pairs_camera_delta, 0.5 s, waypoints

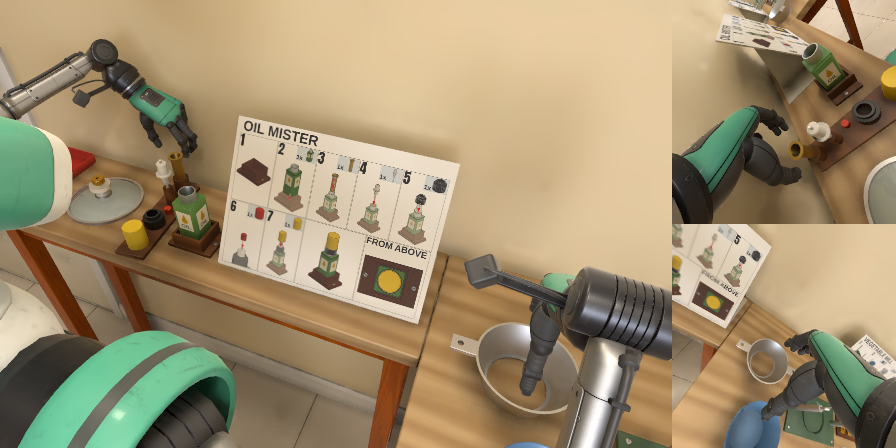R 235 140 538, -3 74 68, 43 -60 67, 96, tips 15 -12 123, 21 106 124, 4 106 125, -13 107 122, -28 104 102. L -366 -174 1022, 3 62 79, -94 -26 24, 62, tips 15 -8 125, 24 -85 125, 7 -85 125, -10 -40 66, -21 -39 59. Base. Camera 705, 3 -74 -68

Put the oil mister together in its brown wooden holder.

R: position x=+0 y=+0 z=+0 | L: position x=-1 y=+19 z=+18 grip=-15 thumb thumb_x=+0 thumb_y=-7 thumb_z=+0 index index_x=+0 index_y=+9 index_z=+0 middle middle_x=+0 middle_y=+9 middle_z=+0 ring ring_x=+0 ring_y=+0 ring_z=+0 little little_x=+1 little_y=+0 little_z=+0 | base forward=+0 left=+0 turn_left=+0.0
